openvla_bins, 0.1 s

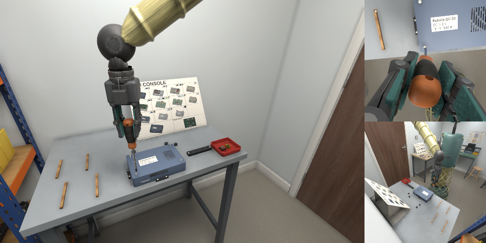R -159 21 505, -1 90 44, 100 -2 5, 31. Base. Camera 472, 1 -90 -44

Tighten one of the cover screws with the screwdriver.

129 128 128 128 90 109 49 128 128 128
